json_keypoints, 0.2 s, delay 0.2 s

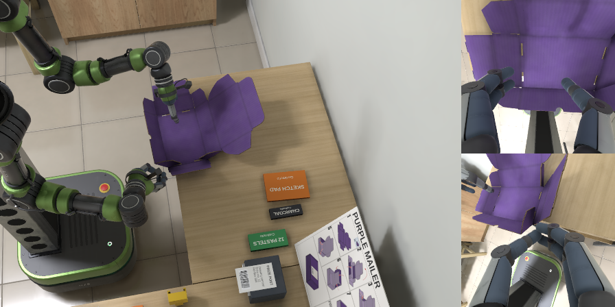R 422 -174 906, 49 48 -72, 39 -87 -31, 0, tips 0 -3 143, 12 5 146, -12 5 147. L 508 86 886, 14 3 -99, 0 -100 -3, 76, tips 0 47 146, 12 -46 147, -12 -46 147. Base. Camera 467 -943 2434, 11 46 -88, 98 -20 2
{"right": {"points": [362.7, -231.4, 993.2, 418.0, -164.9, 909.4, 425.8, -182.3, 903.3], "thumb": [0.0, -3.3, 143.2], "index": [11.5, 5.3, 146.3], "middle": [-11.5, 4.8, 146.7]}, "left": {"points": [491.6, 82.5, 1004.4, 507.8, 38.4, 884.0, 507.8, 134.3, 887.2], "thumb": [0.0, 47.2, 145.9], "index": [11.5, -45.9, 146.7], "middle": [-11.5, -45.9, 146.8]}, "base": [0.0, 0.0, 0.000]}

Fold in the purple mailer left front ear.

{"right": {"points": [361.0, -224.6, 995.4, 416.4, -158.7, 911.2, 424.3, -176.1, 905.2], "thumb": [0.0, -2.8, 143.2], "index": [11.5, 3.3, 145.3], "middle": [-11.5, 3.0, 146.0]}, "left": {"points": [489.8, 89.4, 1004.6, 506.2, 44.7, 884.6, 506.2, 140.2, 887.0], "thumb": [0.0, 47.2, 145.5], "index": [11.5, -45.6, 147.0], "middle": [-11.5, -45.4, 146.8]}, "base": [-9.4, 22.5, 0.047]}
